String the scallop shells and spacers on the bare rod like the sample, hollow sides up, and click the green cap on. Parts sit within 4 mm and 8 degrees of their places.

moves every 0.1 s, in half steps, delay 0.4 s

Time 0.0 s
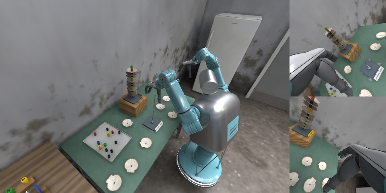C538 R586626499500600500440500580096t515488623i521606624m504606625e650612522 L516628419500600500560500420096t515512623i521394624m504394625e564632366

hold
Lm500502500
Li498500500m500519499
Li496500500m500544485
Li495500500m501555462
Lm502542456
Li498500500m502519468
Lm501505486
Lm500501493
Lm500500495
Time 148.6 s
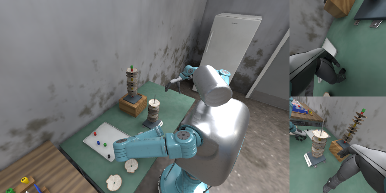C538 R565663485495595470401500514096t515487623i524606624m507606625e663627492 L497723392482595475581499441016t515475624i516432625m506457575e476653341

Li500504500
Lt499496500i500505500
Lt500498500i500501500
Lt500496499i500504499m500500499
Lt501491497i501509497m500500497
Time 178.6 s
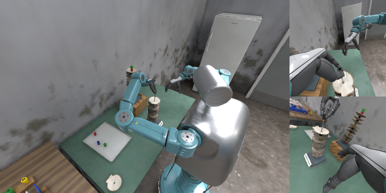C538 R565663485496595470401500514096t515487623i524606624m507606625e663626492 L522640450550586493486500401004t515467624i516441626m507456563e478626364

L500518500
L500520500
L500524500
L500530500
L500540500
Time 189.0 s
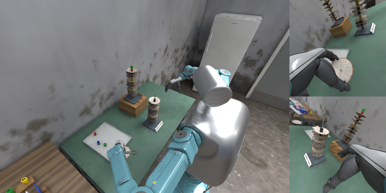C538 R565663485496595470401500514096t515487623i524606624m507606625e663626492 L472694363515599504533499406085t515502624i524403625m506401625e502623275

L538440588503514494500e443522575
L541438588500514494500
L541436588501516496500
L542438586501516496500
L544438585501516496500
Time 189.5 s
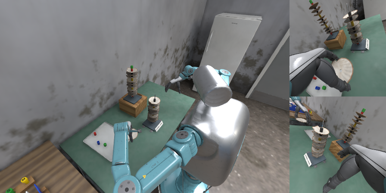C538 R565663485496595470401500514096t515487623i524606624m507606625e663626492 L481680384519598503520499402085t515502624i524403625m506401625e489632288

L545436583501516496500
L546436582503514494500e475482605
L548438583503514494500e482474604
L549438582501516496500
L552440582501514496500
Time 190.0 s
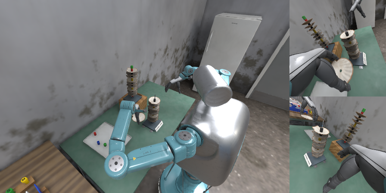C538 R565663485496595470401500514096t515487623i524606624m507606625e663626492 L494662408524597500505499400085t515502624i524403625m506401625e476634312

L555442582501512496500
L558452582501510496500
L556462580501508499500
L550484572
L540506560501502499500
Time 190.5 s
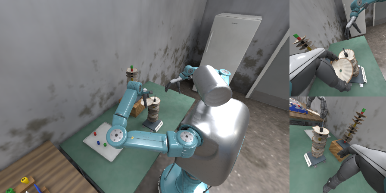C538 R565663485496595470401500514096t515487623i524606624m507606625e663626492 L508645430529596497492500400085t515502624i524403625m506401625e472628341

L524516539t502486501i498508501m501507501e512498534
L512516522
L506508508
hold
hold
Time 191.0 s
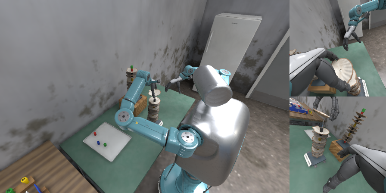C538 R565663485496595470401500514096t515487623i524606624m507606625e663626492 L520640447530595495486499401085t515502624i524403625m506401625e478623364

hold
Lt499486501m501506500
hold
hold
L499504499
L497506497
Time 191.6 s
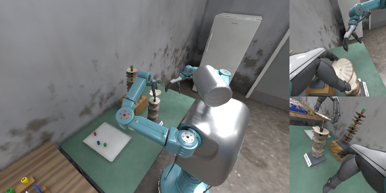C538 R565663485496595470401500514096t515487623i524606624m507606625e663626492 L522642450530595496486500401085t516503624i523403625m506402625e479623366

L499512499
L501514499
L500518500
L500520500
L500524500
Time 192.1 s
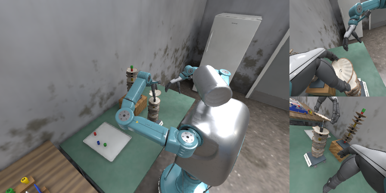C538 R565663485496595470401500514096t515487623i524606624m507606625e663626492 L522643450530595496486500401085t515503624i523403625m507402625e478624365

L500526500
L500530500
L500530500t500489501i499506501m500504500
L500522500t500496500i500502500m500501500
L500514500t500501500i500499500m500499500
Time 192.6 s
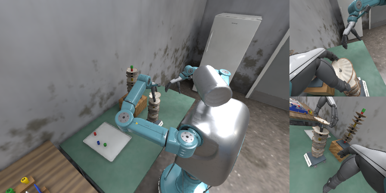C538 R565663485496595470401500514096t515487623i524606624m507606625e663626492 L522648450530595496486500401085t515503624i523403625m507402625e478627364

L500508500t500501500i500499500m500499500
Lt500502500i500498500m500498500
Lt500502500i500498500m500498500
L500498500t500506500i500498501m500495500
L497490500t500507499i500496500m500495500
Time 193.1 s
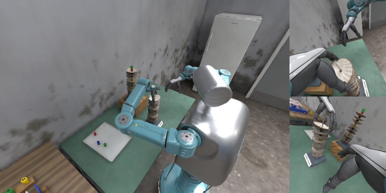C538 R565663485496595470401500514096t515487623i524606624m507606625e663626492 L522654450530595496486500401088t515505624i524402625m506400625e478630364

L494482500i500495499m500496500
L490470502
L489464500
L490468502
L493478502t500499500
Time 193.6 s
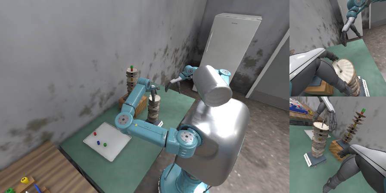C538 R565663485496595470401500514096t515487623i524606624m507606625e663626492 L522653450530595496486500401096t515511623i524398626m506396625e478630364

hold
hold
hold
hold
Lm500501500
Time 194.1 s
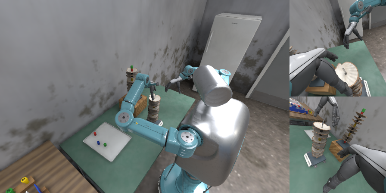C538 R565663485496595470401500514096t515487623i524606624m507606625e663626492 L519646450530595496486500401096t515513623i524395624m506394625e478627365

Li497500500m499515500
Li494500499m498547485
Li493500499m499555465
Li494499499m501542453
Li497497499m502518464
hold
Lm500502494
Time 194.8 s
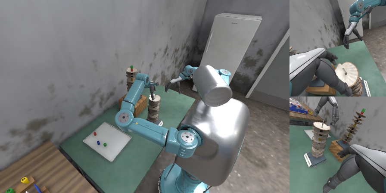C538 R565663485496595470401500514096t515487623i524606624m507606625e663626492 L519646450530595496486500401085t515512623i519396625m505427619e478626365

hold
Lm500500499
hold
hold
L493490499t501489502i500505502
L483482495t501483502i500511502
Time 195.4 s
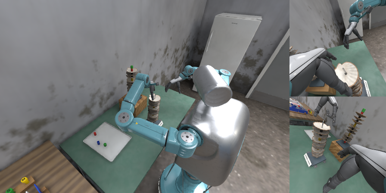C538 R565663485496595470401500514096t515487623i524606624m507606625e663626492 L519646450530595496486500401071t515512623i515394624m506457575e478626365

L460486487t500484501i500511501
L437498479500496500500t500489500i500512500
L418516470501488499500t500490500i500511500e483510448
L408530463501480499500t500487500i500512500
L411540460503472497500t500486500i500512500
L417542463504466496500i500511500
L421544464503464494500t500492500i500512500
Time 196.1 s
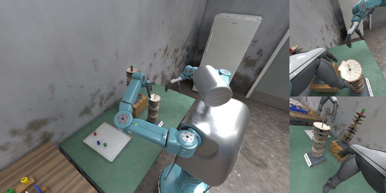C538 R565663485495595470401500514096t515487623i524606624m507606625e663626492 L513643448530595496487500401049t515496625i515406626m506456574e477626361

L425544466501462496500t500501500i500502500
L427544467503462497500t500495499i500506499m500500498
L427544467504462496500t500498500i500504500m499500500
L427546467504462496500t500497499i500504499m499500500e504512443
L430548467504462496500t500493499i500508499m500500498
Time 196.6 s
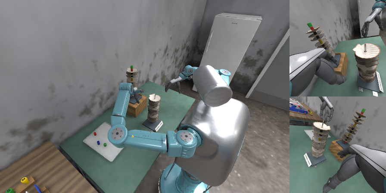C538 R565663485495595470401500514096t515487623i524606624m507606625e663626492 L489653439533594507513503401022t515478625i515425626m506456574e473633343

L430548467503464497500t500499500i500501500m500500501
L430548467503464497500t500496499i500504499m501500500
L431548468504462496500t500503501i500498501m500500502
L431548468504462496500
L431548468504462496500i499498501
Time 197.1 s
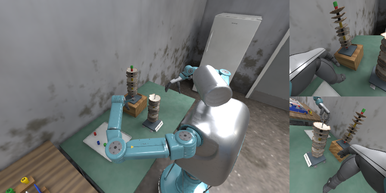C538 R565663485495595470401500514096t515487623i524606624m507606625e663626492 L469665431532592522546505411015t515474624i516432625m506456573e473637328

L431550468504462496500
L431550468503462497500
L431550468503462497500
L433550470504462496500
L433552470504462496500e501512501
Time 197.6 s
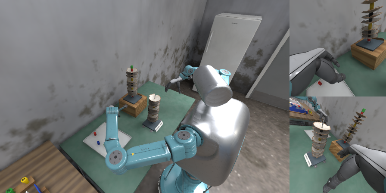C538 R565663485496595470401500514096t515487623i524606624m507606625e663626492 L451678423526590534573504432015t515475625i516432626m506457574e475642320

L430554470503464497500
L428554468503464497500
L428558468501468496500
L430560470503476497500
L437556474501486499500
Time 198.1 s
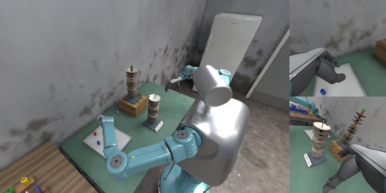C538 R565663485496595470401500514096t515487623i524606624m507606625e663626492 L432691416517588545592502461016t515475625i515432626m506457574e476646317

L448546479500492500500
L467532485
L483522492
L493510496
hold
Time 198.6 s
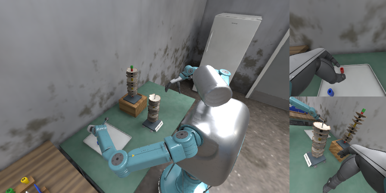C538 R565663485496595470401500514096t515487623i524606624m507606625e663626492 L415705409508586549599500484016t515475625i515432626m506457574e477652323

hold
hold
hold
L493504504
L488512510
L484524517
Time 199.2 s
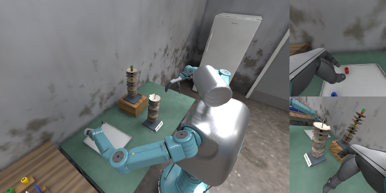C538 R565663485496595470401500514096t515487623i524606624m507606625e663626492 L408711406507587550599500486016t515475625i515432626m506457574e477654326

L482534522
L487538526
L494538524
L499532518
L500526514t500496500i500504500
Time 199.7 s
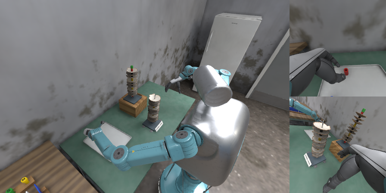C538 R565663485496595470401500514096t515487623i524606624m507606625e663626492 L406715409507587549599500486016t515475625i515432626m506457574e477655331

L500516508t500494500i500506500
L500510506t500494500
Lt500495500i501506500
Lt500495500i501506500
Lt500495500i501506500
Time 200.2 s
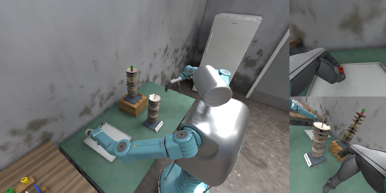C538 R565663485496595470401500514096t515487623i524606624m507606625e663626492 L405723414507587550599500486013t515473625i515433626m506457574e479659342

Lt500495498i501505498m500500499
Lt500490496i501509496m500500497
Lt501486495i502513495
Lm500500497
Lm500500497
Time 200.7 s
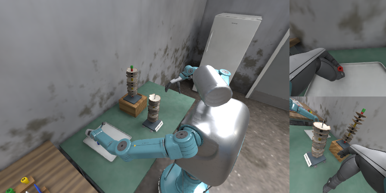C538 R565663485496595470401500514096t515487623i524606624m507606625e663626492 L405724414507587550599500486005t516468625i516439626m506457574e479660344

Lm500500497
Lm500500497
hold
L501488501m500500497
L506474503
L517450505500502500500m500500497e487472458
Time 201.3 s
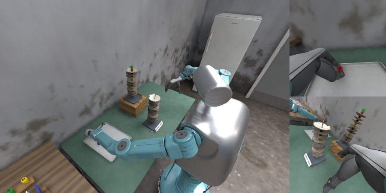C538 R565663485496595470401500514096t515487623i524606624m507606625e663626492 L405724414507587549599500486004t516467624i516440625m506456570e479660344

L530432509500504500500e486464445
L547420514500510500500m500500497e487462441
L561418519500518500500
L571422523500528500500
L574426523500536500500
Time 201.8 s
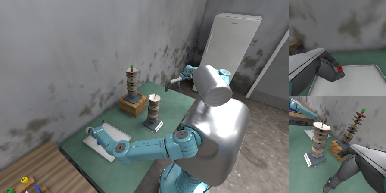C538 R565663485496595470401500514096t515487623i524606624m507606625e663626492 L407716415507587549599500485004t516467624i516440625m506456565e478657339

L576432525500538497500
L576434527500540497500
L577438529501540499500
L577440526500540500500
L579442527500540500500
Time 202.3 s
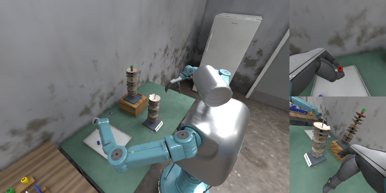C538 R565663485496595470401500514096t515487623i524606624m507606625e663626492 L424696420517587547593501464004t516467624i516440625m506456563e475649326

L577442529501540499500
L580446529500540497500e495480514
L580446529500540500500
L582446530500538500500
L582446530500538497500
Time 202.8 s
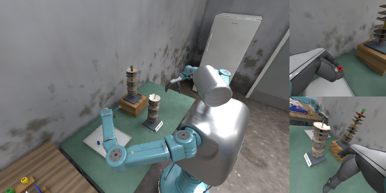C538 R565663485496595470401500514096t515487623i524606624m507606625e663626492 L446680426532587538575501434004t516467624i516440625m506456563e474643324

L582446530499538499500
L582450530500540500500
L582448530500540500500
L582450530501538499500
L583450531501538499500e500476555
